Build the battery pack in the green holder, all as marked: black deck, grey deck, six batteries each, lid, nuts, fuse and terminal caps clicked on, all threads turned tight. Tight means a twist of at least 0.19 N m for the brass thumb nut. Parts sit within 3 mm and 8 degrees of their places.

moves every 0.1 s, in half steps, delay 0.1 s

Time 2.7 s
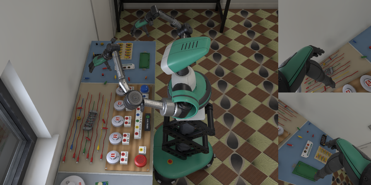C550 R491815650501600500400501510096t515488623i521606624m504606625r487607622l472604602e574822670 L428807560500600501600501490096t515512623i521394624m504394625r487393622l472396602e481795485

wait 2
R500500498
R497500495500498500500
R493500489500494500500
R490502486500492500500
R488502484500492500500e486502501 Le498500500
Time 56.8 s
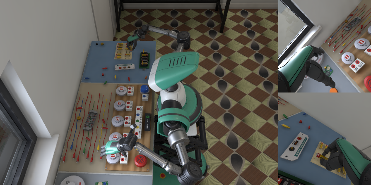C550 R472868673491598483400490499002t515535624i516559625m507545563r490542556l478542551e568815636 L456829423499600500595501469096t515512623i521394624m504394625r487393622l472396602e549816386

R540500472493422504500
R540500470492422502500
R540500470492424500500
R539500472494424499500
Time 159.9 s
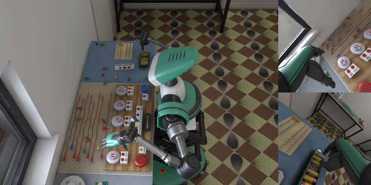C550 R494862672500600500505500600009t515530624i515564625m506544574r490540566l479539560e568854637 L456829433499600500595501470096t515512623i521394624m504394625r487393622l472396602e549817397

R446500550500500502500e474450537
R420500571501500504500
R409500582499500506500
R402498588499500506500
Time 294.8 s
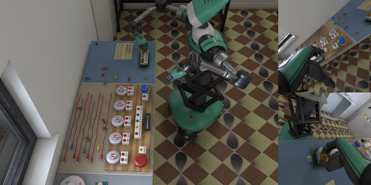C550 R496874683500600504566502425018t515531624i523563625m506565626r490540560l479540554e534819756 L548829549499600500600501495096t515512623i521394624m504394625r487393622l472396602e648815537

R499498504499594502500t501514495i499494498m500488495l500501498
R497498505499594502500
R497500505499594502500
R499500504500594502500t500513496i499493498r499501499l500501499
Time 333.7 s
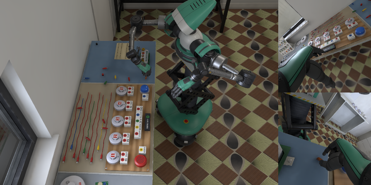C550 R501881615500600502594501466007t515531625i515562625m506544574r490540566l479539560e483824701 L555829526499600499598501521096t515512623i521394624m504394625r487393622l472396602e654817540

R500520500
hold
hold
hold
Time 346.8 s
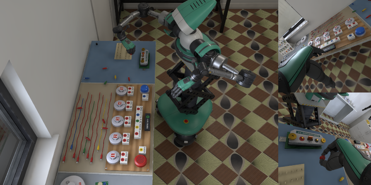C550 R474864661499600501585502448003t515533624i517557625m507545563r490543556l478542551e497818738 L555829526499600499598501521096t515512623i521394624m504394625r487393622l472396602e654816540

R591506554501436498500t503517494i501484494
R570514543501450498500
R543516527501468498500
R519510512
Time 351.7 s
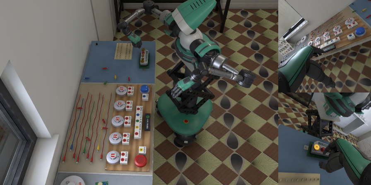C550 R480865680502600503591500458015t515526624i516567625m506544574r490540566l479539560e507820749 L555829526499600499598501521096t515512623i521394624m504394625r487393622l472396602e654816540

R404498546500572502500
R406500543500572502500
R406500543500572502500
R406500543501572504500
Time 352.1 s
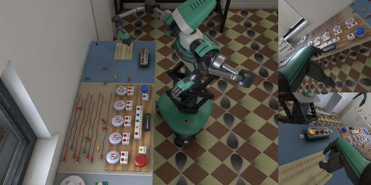C550 R461865689503600502558500418015t515526624i516567625m506544574r490540566l479539560e511820752 L555829526499600499598501521096t515512623i521394624m504394625r487393622l472396602e654816540

R404498544501572504500
R404498544500572502500
R403498542500572502500
R405500541500572502500
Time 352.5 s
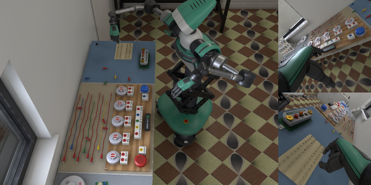C550 R440865699503600502509501400015t515526624i516567625m506544574r490540566l479539560e511820752 L555829526499600499598501521096t515512623i521394624m504394625r487393622l472396602e654816540

R403498542501572504500e487492491 Le500500502
R403498542501572504500
R403500540501572504500
R403512540500572502500
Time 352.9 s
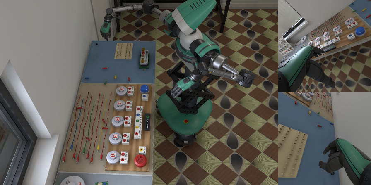C550 R420865707503600501458502409015t515526624i516567625m506544574r490540566l479539560e508819749 L555829526499600499598501521096t515512623i521394624m504394625r487393622l472396602e654816540

R402530538500570502500
R403552540500570502500
R416558535503560503500
R434552526503548503500
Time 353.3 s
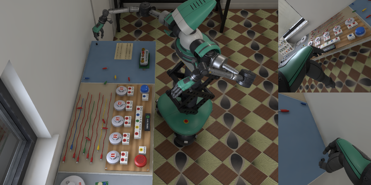C550 R400872716503600500419502441015t515526624i516567625m506544574r490540566l479539560e501820742 L555829526499600499598501521096t515512623i521394624m504394625r487393622l472396602e654816540

R458532514501530504500
R483514504
hold
hold
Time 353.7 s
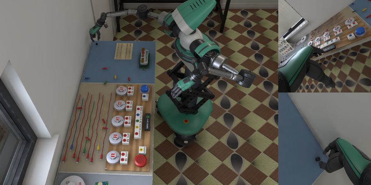C550 R393878719501600500410501456015t515526624i516567625m506544574r490540566l479539560e496822736 L555829526499600499598501521096t515512623i521394624m504394625r487393622l472396602e654816540

R500520500
R500538500
R500544500e492508494
R500534500
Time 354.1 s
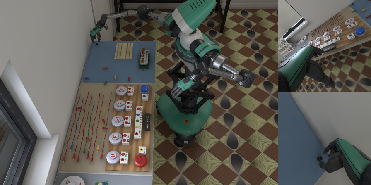C550 R393883719501600500410501456015t515526624i516567625m506544574r490540566l479539560e496824736 L555829526499600499598501521096t515512623i521394624m504394625r487393622l472396602e654816540

R500518500
hold
hold
hold
Rt500505500i500497500
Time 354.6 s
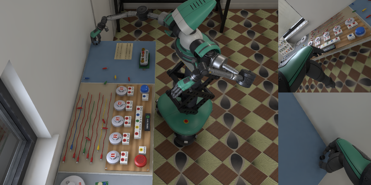C550 R393887719501600500410501456015t515526624i516567625m506544574r490540566l479539560e495825735 L555829526499600499598501521096t515512623i521394624m504394625r487393622l472396602e654816540

hold
Rt500505500i500497500
Rt500504500i500496500
Rt500504500
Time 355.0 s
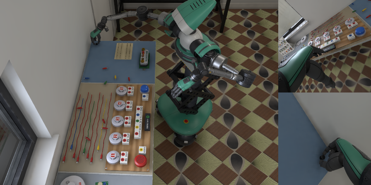C550 R393887719501600500410501456008t515531624i516564625m506544574r490540566l479539560e495825735 L555829526499600499598501521096t515512623i521394624m504394625r487393622l472396602e654816540

Rt500504500i500496500
Rt500504500i500496500
Rt500502499i500498499
Rt501508497i501492497m500500498r500500499l500501498
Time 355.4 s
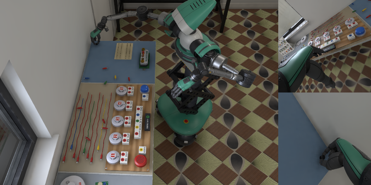C550 R393887719501600500410501456004t515534625i515562626m506544574r490540566l479539560e495825735 L555829526499600499598501521096t515512623i521394624m504394625r487393622l472396602e654816540

Rt501515495i502486495m500500497r500500497l500500497
Rt502516495i503485495l501500497
R500498500m500500497r500500497l501500497
R500490500t502515495m500500497r500500497
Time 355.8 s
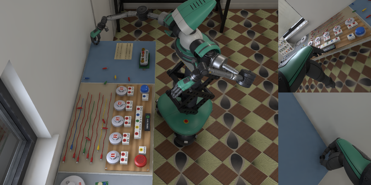C550 R393887719501600500410501456002t515535624i516560625m507544571r490540563l479539557e495825735 L555829526499600499598501521096t515512623i521394624m504394625r487393622l472396602e654816540

R500480500i502485495m500500497l500500498
R507464496500496500500m500500497r500500497l500500498
R520444487500486500500
R539428472500470498500m500500497r500501497l500501498
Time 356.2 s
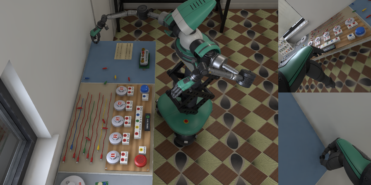C550 R394882718501600500411501454002t515535624i517560625m507544568r490540560l479539554e496823737 L555829526499600499598501521096t515512623i521394624m504394625r487393622l472396602e654816540

R564420458500452498500
R583430445500438498500m500500497r500501498l500501498
R595450440500430498500
R599472435498426499500
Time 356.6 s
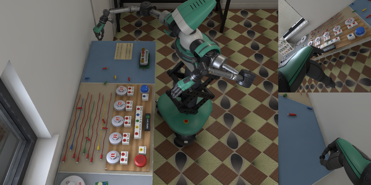C550 R408867709501600501433501426002t515535624i517560625m507544565r490541557l478540552e502820744 L555829526499600499598501521096t515512623i521394624m504394625r487393622l472396602e654816540

R601488434498424499500t503515494m500501498r500501499l500501499
R601498434500422498500
R602500436499422496500
R603500434499424496500t503515495r500502499l500501500
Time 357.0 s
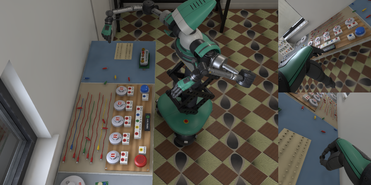C550 R429864696501600502481502402002t515535623i517560625m507545562r490542556l478541551e507820749 L555829526499600499598501521096t515512623i521394624m504394625r487393622l472396602e654816540

R603500434498424499500e500496502
R604502436500424498500e495494495
R602500436499424496500
R602502436499422496500
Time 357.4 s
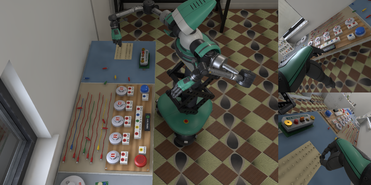C550 R450864683501600502535502406002t516535624i517560625m507545562r490543556l478542551e508819749 L555828526499600499598501521096t515512623i521394624m504394625r487393622l472396602e654816540

R601502434500422498500
R601500434500424498500
R602500436500424498500
R602500436500424498500e464494461
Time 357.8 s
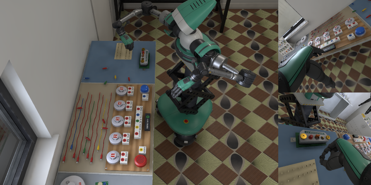C550 R471864671500600502579501438002t516535624i517560625m507545562r490543556l478542551e503820745 L555829526499600499598501521096t515512623i521394624m504394625r487393622l472396602e655816541

R599500435500424498500e456492447
R589506441500432498500e458496444
R571514454500446498500
R547516472500466498500
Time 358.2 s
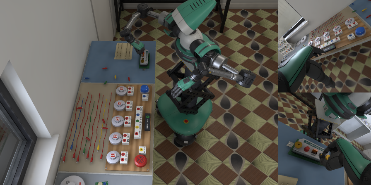C550 R490865658500600502599501485002t516535624i517560625m507545562r490543556l478542551e495819736 L555829526499600499598501521096t515512623i521394624m504394625r487393622l472396602e654816540

R520508489
hold
hold
hold
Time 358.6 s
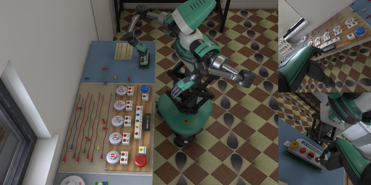C550 R495867656500600502600500495002t516535624i517560625m507545562r490543556l478542551e493819731 L555829526499600499598501521096t515512623i521394624m504394625r487393622l472396602e654816540

R500502500
R500506498
R498510499
R498512499
R498512500t504515495i501485494
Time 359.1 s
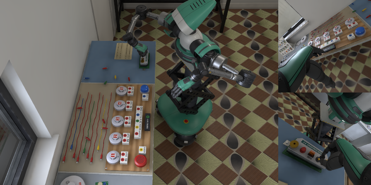C550 R494868656500600502600500495002t516535624i517560625m507545562r490543556l478542551e493820731 L555829526499600499598501521096t515512623i521394624m504394625r487393622l472396602e654816540

R498512500500498500500
R498512500
R500510500
R500510500
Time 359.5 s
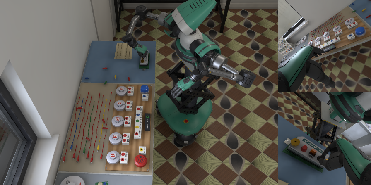C550 R494870656500600502600500496003t518535624i516559625m507545562r490543556l478542551e492821731 L555829526499600499598501521096t515512623i521394624m504394625r487393622l472396602e654816540

R500512500
R500512500t500516495i502486495
R500508500
R500504500
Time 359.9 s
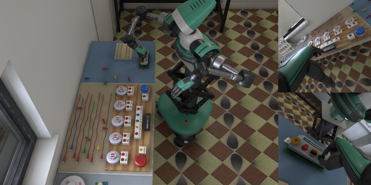C550 R494873656500600502600500496003t518535624i516560625m507545562r490543556l478542551e492821731 L555829526499600499598501521096t515512623i521394624m504394625r487393622l472396602e654816540

hold
hold
Rt500513496i502488496
Rt500506498i501495498
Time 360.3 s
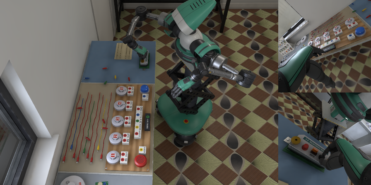C550 R494873656500600502600500496002t517535624i516560625m507545562r490543556l478542551e492822731 L555829526499600499598501521096t515512623i521394624m504394625r487393622l472396602e654816540

Rt500499500i500501500
Ri500501500
Rt501498500i500501500
Rt501498500i500502500
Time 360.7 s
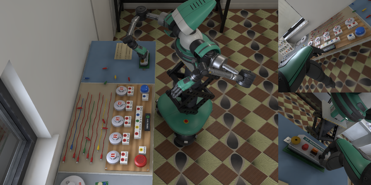C550 R494873656500600502600500496005t517533624i516562625m507545562r490543556l478542551e492822731 L555829526499600499598501521096t515512623i521394624m504394625r487393622l472396602e654816540

Rt500497500i500503500
hold
Rt499497500m500499505r500499502l500500502
Rt499497500m500498507r500498506l501498505
